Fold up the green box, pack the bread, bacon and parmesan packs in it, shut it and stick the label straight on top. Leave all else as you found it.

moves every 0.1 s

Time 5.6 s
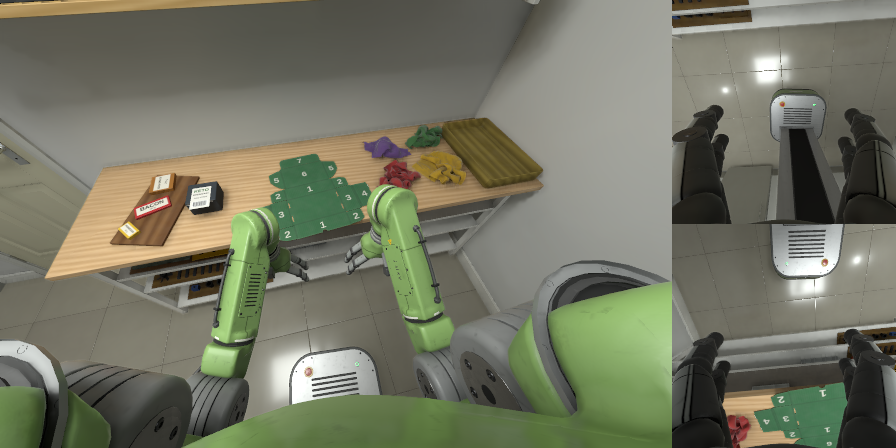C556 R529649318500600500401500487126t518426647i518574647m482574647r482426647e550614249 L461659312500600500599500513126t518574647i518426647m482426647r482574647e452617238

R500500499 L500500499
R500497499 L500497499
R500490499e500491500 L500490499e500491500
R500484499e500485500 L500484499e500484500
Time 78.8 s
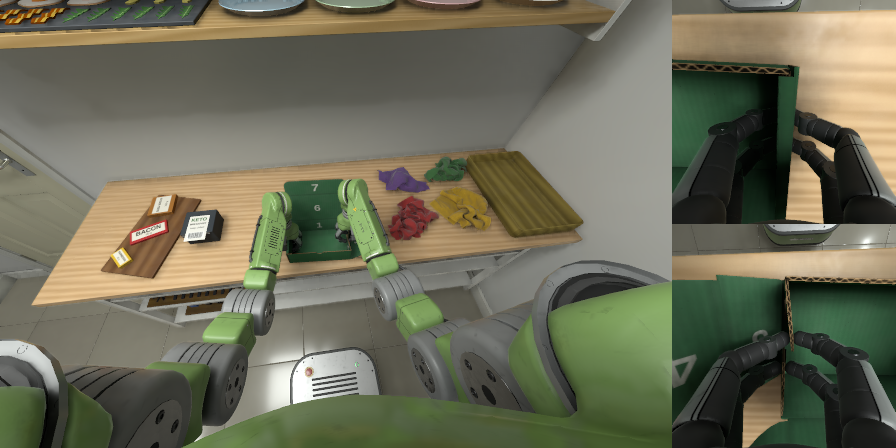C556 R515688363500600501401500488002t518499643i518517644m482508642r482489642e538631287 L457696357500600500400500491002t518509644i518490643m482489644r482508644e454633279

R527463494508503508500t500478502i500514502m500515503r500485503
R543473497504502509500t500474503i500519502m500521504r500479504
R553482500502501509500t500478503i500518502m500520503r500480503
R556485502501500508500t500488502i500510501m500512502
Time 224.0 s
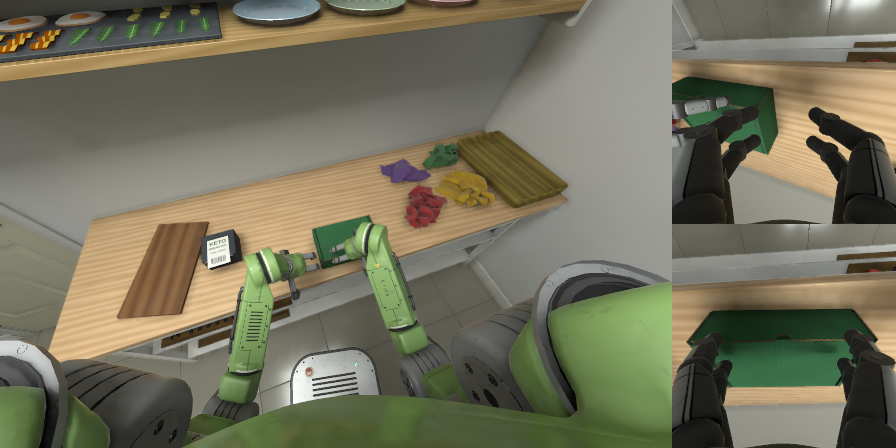C556 R517678343489593536405500470126t518426647i518574647m482572647r482429647e550642251 L475674326521589541407531479053t518534647i518465647m482465647r482535646e450645229

R531489506496495498500r500498499 L488494506505511517500t500491498i500513497m500513497r500487497
R540493507496494497500 L488494506504511517500t500498500i500501500m500501500r500499500
R543495507496494496500 L488494506504511516500t500498500i500503500m500503500r500498500
R543495507496494496500 L488494505504511516500t500487496i500517495m500518495r500483495
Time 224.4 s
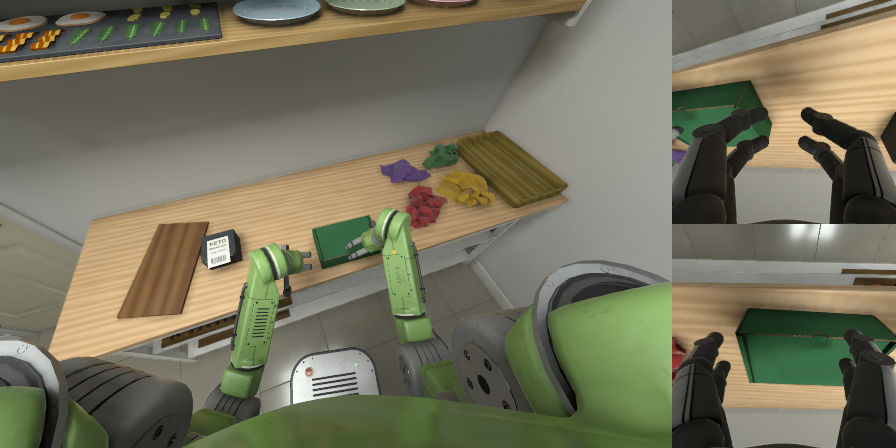C556 R533674346490595530407502462126t518426647i518574647m482574647r482426647e549640255 L469671329505589544400507498035t518526646i518474646m482474646r482526646e451644232

R543494507496494496500 L488494505505511516500t500499501i500501501m500501501r500499501
R542494507497494496500 L487494506505511516500t500503501m500496501
R542495507496494497500 L487495506505511516500i500491503
R542495507496495497500 L487495505505511517500
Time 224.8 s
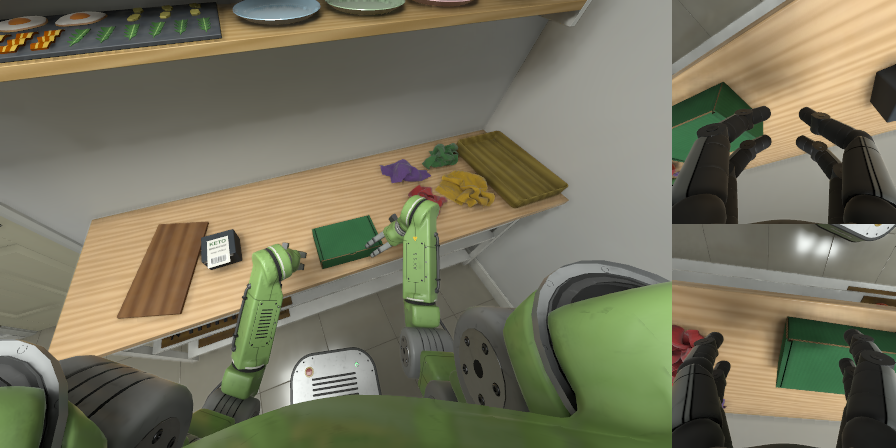C556 R548672349491597525411504455126t518426647i518574647m482574647r482426647e551637262 L464669331494587550402486512030t518523646i518478646m482478646r482523646e450644231

R543494507496494496500 L488496505505511517500
R542494506496494496500 L488498505504511516500
R542494506496494496500e511486519 L487499505504511516500e499501497
R542494507497494496500 L487499505505511516500e497500490
